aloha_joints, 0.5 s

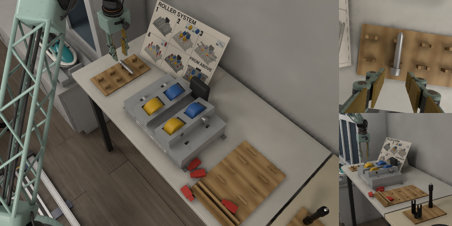R joints -39 53 76 0 52 129, 756 591 87, -1 -1 -100, -100 0 1, 47. Torso joints 161. Camera 230 -343 1092, 39 41 -82, 75 -66 2
[-0.683, 0.925, 1.324, 0.002, 0.907, 2.248, 0.26, 0.161]

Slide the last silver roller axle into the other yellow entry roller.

[-0.688, 0.929, 1.334, 0.004, 0.876, 2.250, 0.26, 0.161]
